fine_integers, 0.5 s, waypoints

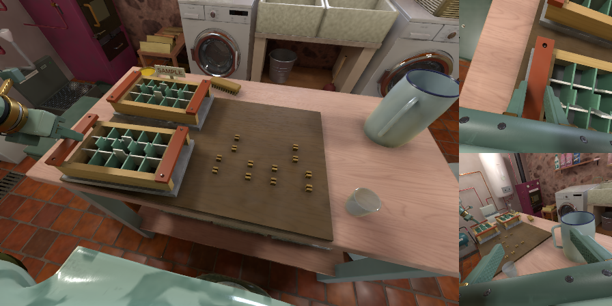R 422 -485 275, 58 80 -13, 81 -59 0, 110. L 371 482 105, 43 3 -90, 7 -100 1, 28. Base. Camera 154 16 461, 58 13 -81, 22 -97 0
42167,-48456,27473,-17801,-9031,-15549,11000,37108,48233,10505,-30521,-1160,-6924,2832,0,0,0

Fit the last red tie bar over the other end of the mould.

42202,-48418,27503,-17805,-9032,-15546,11000,37223,48231,8706,-30522,-1152,-6941,0,1,7,2
